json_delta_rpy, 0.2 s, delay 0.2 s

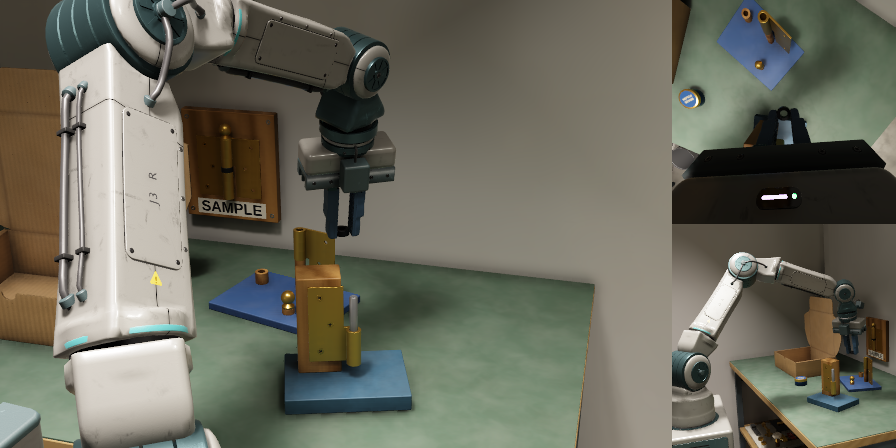R 645 84 1035, 17 13 -98, 61 -79 0, 18. Base. Camera -394 -332 1494, 86 35 -38, 37 -93 -1

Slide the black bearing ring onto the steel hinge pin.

{"arm": {"position": {"x": -26.3, "y": -20.8, "z": 0.6}, "rotation": {"roll": 0.0, "pitch": -0.1, "yaw": 8.1}, "grip": 0.00}}
